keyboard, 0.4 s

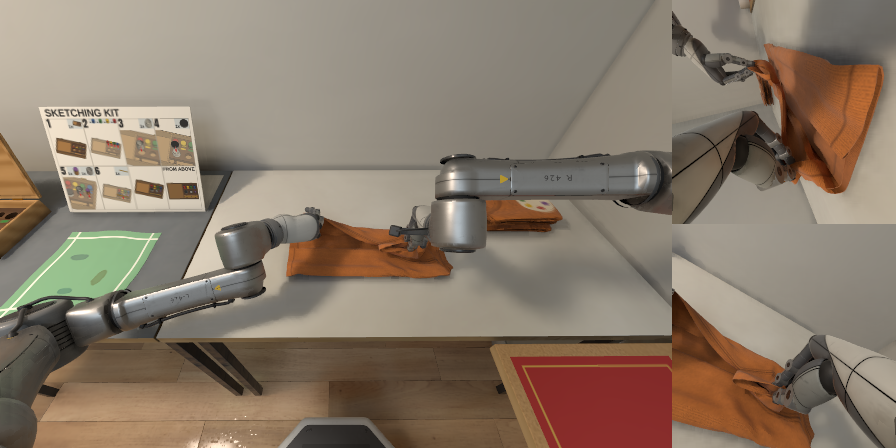R 182 479 395, -4 100 9, 20 -8 98, 0, tips 17 41 135, 26 52 135, 6 54 137, -11 51 131. L -77 496 489, 0 46 89, -100 0 0, 0, tips 17 -41 135, 25 -57 136, 6 -56 136, -11 -52 132. Base. Head 0 46. Camera 559, 0 72 69, 100 0 0

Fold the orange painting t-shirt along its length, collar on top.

R> d4 r15 w18
